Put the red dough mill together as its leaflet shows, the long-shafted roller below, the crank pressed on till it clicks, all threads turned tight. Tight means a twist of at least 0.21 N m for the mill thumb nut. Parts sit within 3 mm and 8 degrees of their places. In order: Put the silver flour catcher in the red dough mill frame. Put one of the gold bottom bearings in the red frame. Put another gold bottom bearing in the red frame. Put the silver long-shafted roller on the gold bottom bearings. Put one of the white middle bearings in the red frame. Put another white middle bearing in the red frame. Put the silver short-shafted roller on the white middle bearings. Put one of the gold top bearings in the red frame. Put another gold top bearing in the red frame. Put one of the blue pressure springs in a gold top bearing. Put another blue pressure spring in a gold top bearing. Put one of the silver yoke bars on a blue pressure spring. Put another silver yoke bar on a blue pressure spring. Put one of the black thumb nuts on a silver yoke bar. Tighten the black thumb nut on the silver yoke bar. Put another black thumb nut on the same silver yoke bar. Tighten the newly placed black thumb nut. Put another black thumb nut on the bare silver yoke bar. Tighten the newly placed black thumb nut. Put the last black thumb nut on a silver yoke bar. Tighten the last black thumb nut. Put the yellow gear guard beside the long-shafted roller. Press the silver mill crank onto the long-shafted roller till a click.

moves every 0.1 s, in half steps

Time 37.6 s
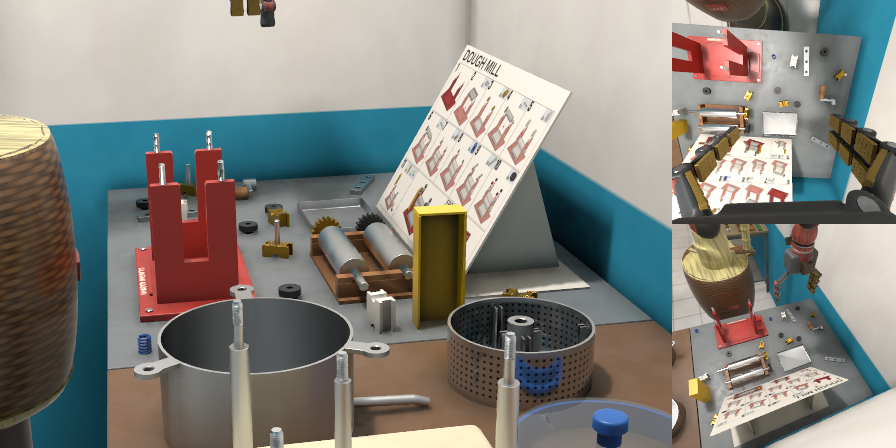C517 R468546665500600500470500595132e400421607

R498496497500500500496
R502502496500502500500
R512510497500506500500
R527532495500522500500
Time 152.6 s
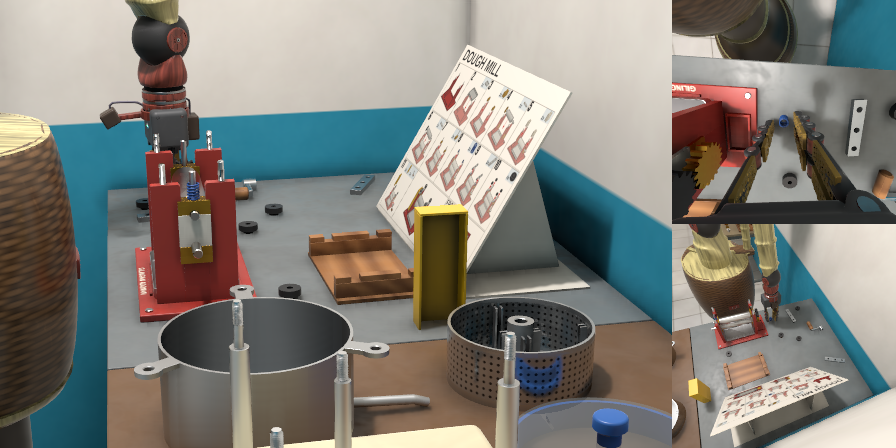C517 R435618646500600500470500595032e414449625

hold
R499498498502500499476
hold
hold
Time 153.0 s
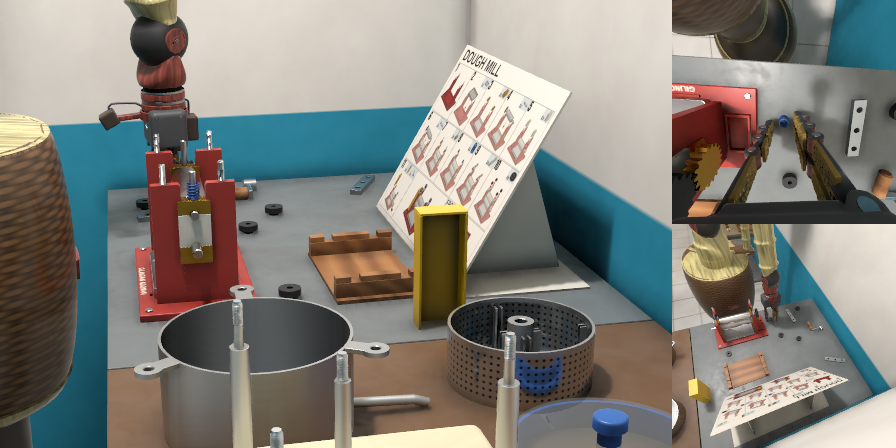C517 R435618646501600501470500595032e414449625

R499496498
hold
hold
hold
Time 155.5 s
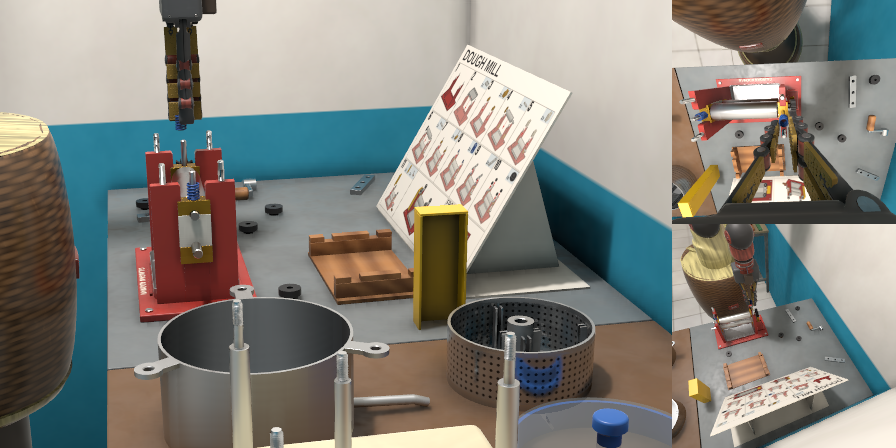C517 R446570622500600500480500598014e386421590

R498510497
R496502498
hold
hold
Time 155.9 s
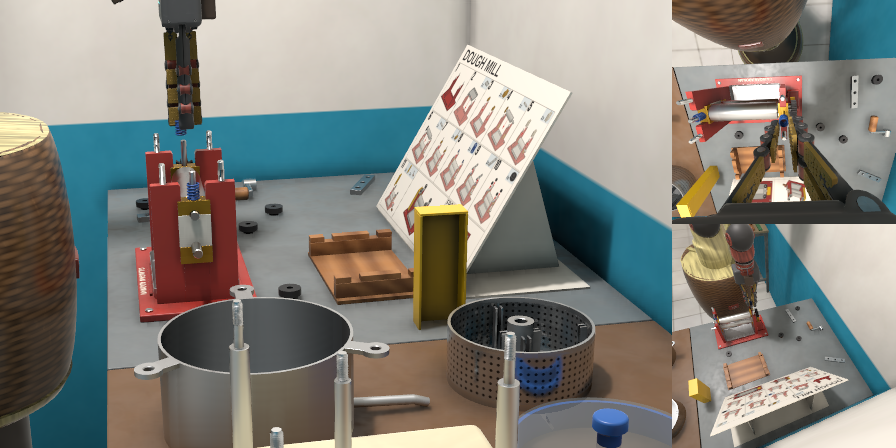C517 R446571622501600500480500598014e387422590

hold
R501498497
R501500497
R500508496503500501500
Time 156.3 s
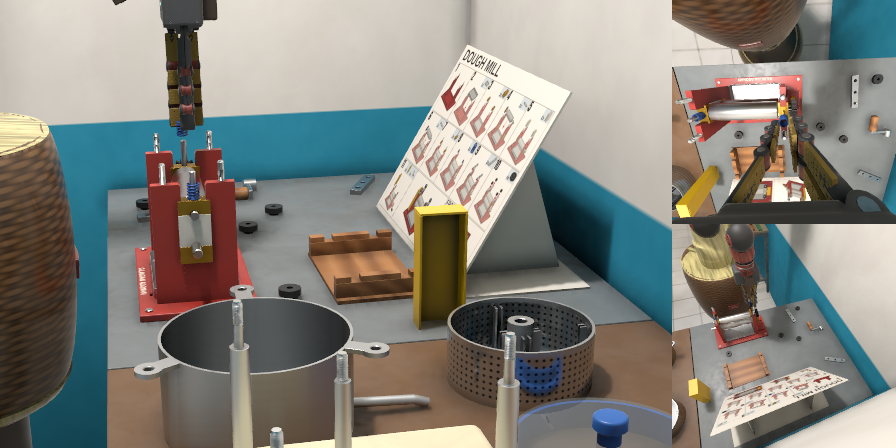C517 R446572622501600500480500598014e387422590

R500516496
R500522496
R499526498
R499530498
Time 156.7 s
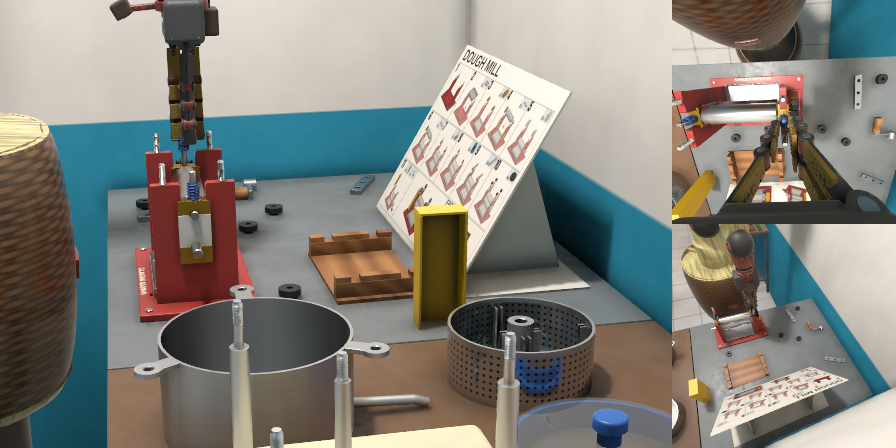C517 R446578622500600501480499598014e391423592

R498528497
R499520498
R499512498
hold
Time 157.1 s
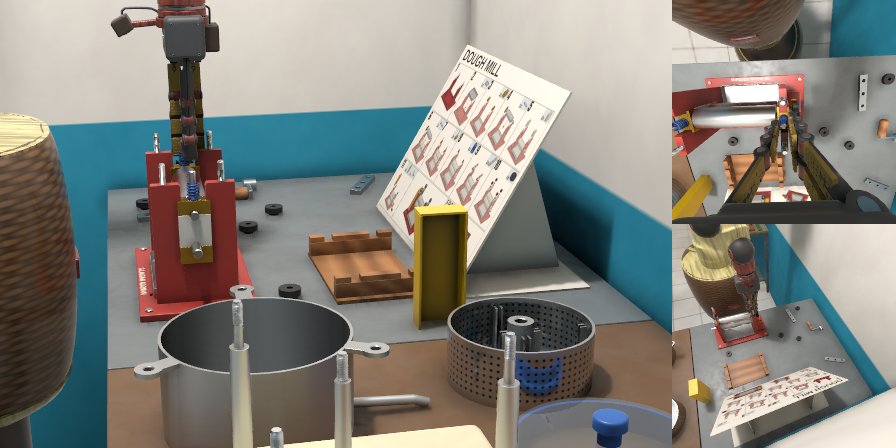C517 R447582622500600501480499598014e395426594

R498500497
hold
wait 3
R499498498500500500512
hold
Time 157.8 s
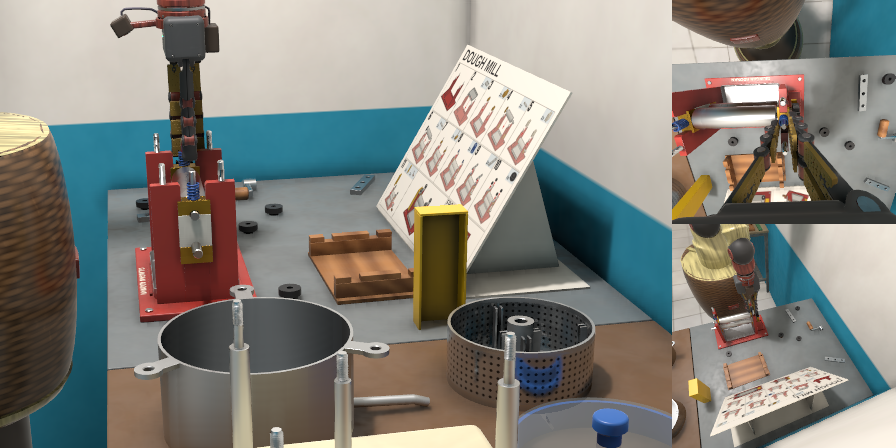C517 R446582622500600501480499598014e395426594

hold
hold
hold
hold
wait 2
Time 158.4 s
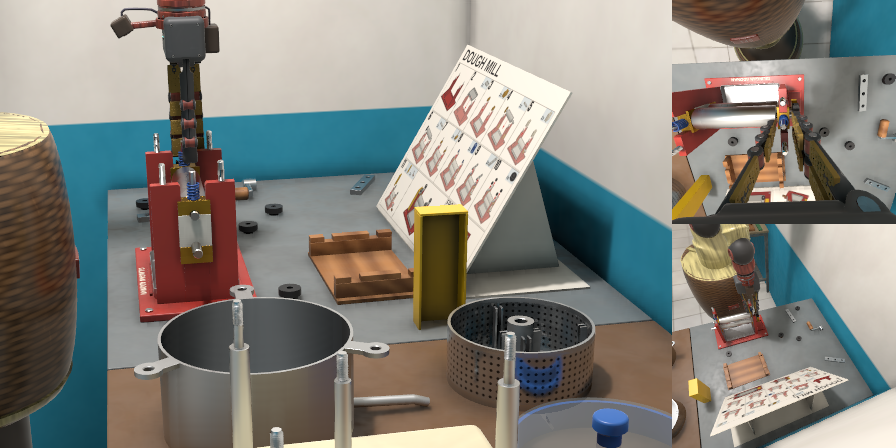C517 R446582622500600501480499598026e395426595

R498482497
R498464497
R497438499
R495428508500500500512
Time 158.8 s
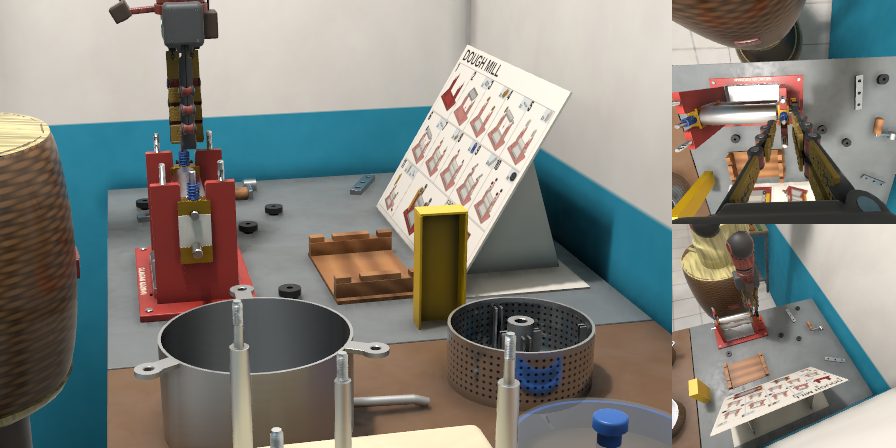C517 R446576622501600501480499598026e390423592

R486462539
R477512572498496501500
R474546585498494501500
R474554585500494500500
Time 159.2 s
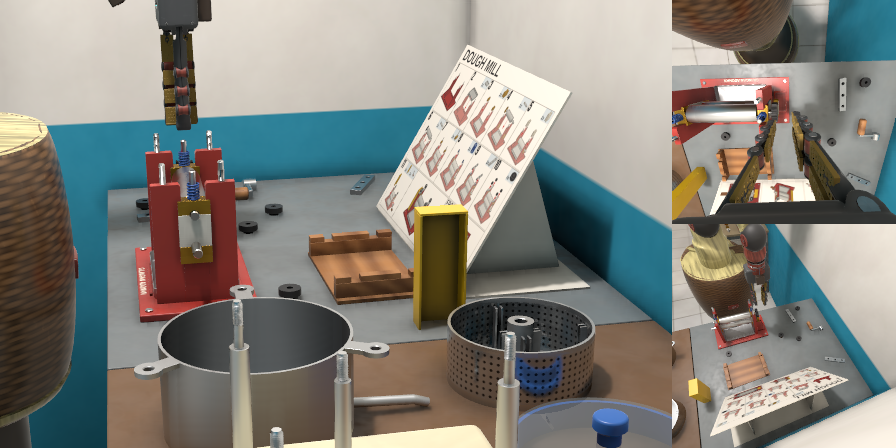C517 R443575634501600500478500598027e391423596

R471556580503494501500
R470556578503494501500
R471560576503494501500
R473562576503494501500
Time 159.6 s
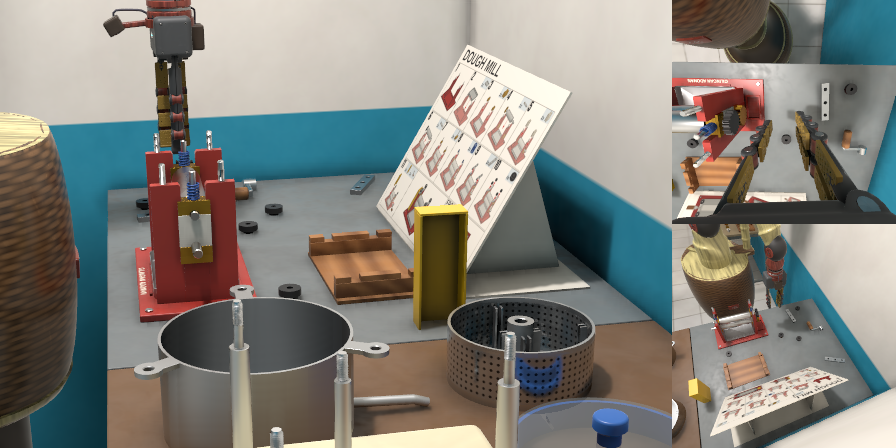C517 R437587652501600500474500596038e398430611

R475564575503494501500
R475564575502494499500
R474566569502494499500
R476566565
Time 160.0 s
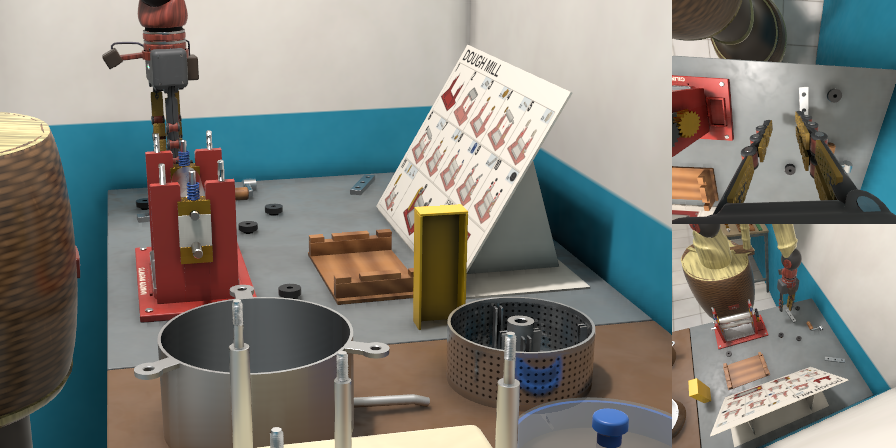C517 R433602668501600499470501595038e403440628

R481560551
R487552533
R490538515
R496524505
